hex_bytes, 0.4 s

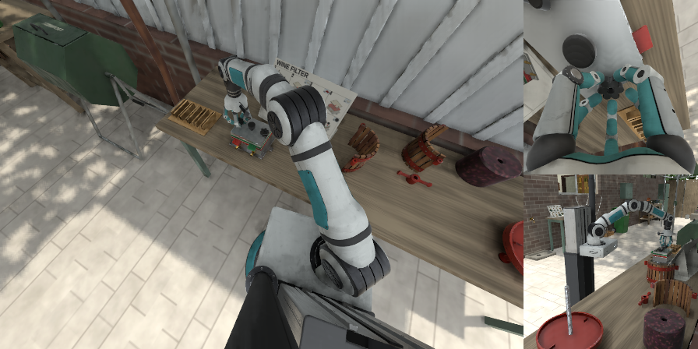R -110 649 609, 0 100 0, -92 0 40, 43, tips 0 -30 147, 26 -15 147, 24 21 147, -14 23 146, -25 -3 145. Base. Camera 778, 0 90 43, 100 0 0

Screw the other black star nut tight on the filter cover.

8037F96A7800800800A7D8007CD80383182380C7D68367FE7D68147FF7D37CD80C800800800
